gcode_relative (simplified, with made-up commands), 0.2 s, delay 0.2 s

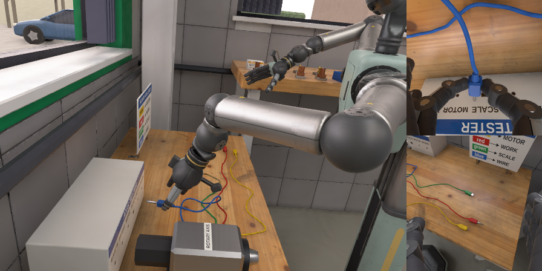R 456 -242 320, 60 55 -58, 73 -68 11, 126, tips 0 -75 145, 23 74 147, 0 74 147, -23 74 147. L 542 440 91, 42 5 -90, -14 99 -1, 12, tips 0 16 144, 23 -81 144, 0 -13 146, -23 -79 145. Base. Camera 261 1050 555, 29 -88 -37, -93 -34 9

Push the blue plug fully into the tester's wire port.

T1 G91 G1 X0.1 Y0.4 Z0.0
T2 G91 G1 X-3.3 Y18.2 Z-9.3 A0.3 B-0.1 C1.8 S0.4
